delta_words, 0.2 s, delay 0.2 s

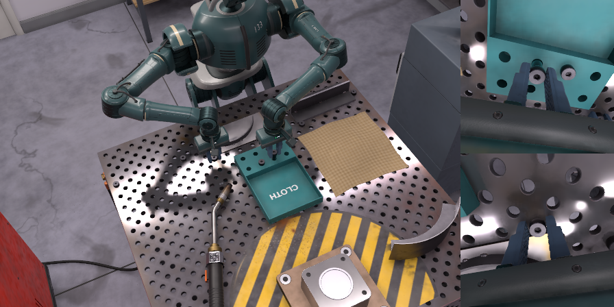R -170 1459 1126, -1 100 0, -92 -1 -40, 24. L 40 1401 1092, -1 100 0, -91 -1 -41, 21. Base. Camera 2322, -6 79 61, 100 8 0

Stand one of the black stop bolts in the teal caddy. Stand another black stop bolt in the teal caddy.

R tipaway 0 close 9 L down 3 close 6 B500500500
